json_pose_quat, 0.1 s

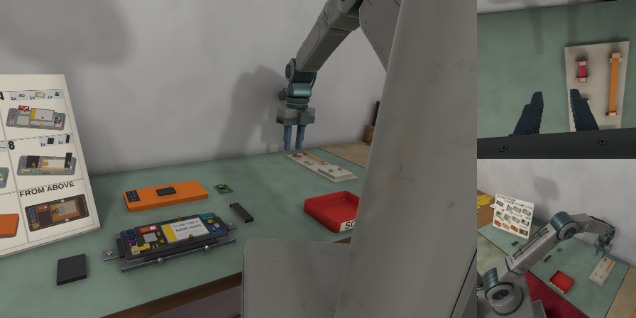R 692 74 55, -1 -1 -100, 48 -88 1, 33. Base. Camera -197 232 325, 94 1 -34, 3 -100 5
{"arm": {"position": [0.692, 0.074, 0.055], "rotation": [0.006, 0.969, 0.248, -0.004], "gripper": 0.033}, "base": [0.000, 0.000, 0.000]}

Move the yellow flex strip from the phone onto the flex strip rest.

{"arm": {"position": [0.638, 0.108, 0.065], "rotation": [0.005, 0.969, 0.248, -0.006]}}
